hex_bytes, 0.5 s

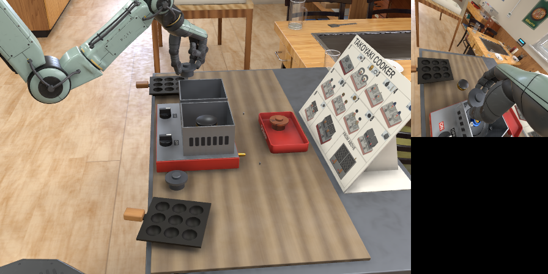R -57 528 1244, -1 100 1, 68 0 73, 49, tips 19 22 148, 31 90 150, 8 90 150, -13 51 68. Camera 719, 0 53 85, 100 0 0

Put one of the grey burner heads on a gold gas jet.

4B87A2900800831632B51800800800800800800800800800800800800
